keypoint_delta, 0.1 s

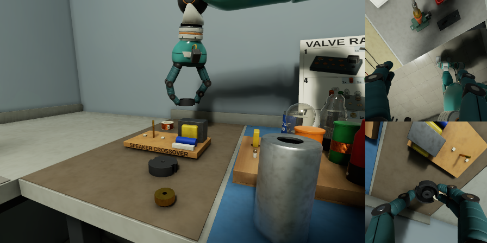R 12 41 506, -5 98 20, -98 -1 -21, 42, tips 0 -30 145, 12 29 147, -12 30 147. L -439 -145 -90, 0 100 0, 82 0 57, 126, tips 0 75 145, 12 -74 147, -12 -74 147. Base. Head -34 12. Camera 149, 0 21 98, 100 0 0

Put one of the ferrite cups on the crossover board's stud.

R456502463481501498512501495t500513497i500489498m500489498 L500500500 B500500500
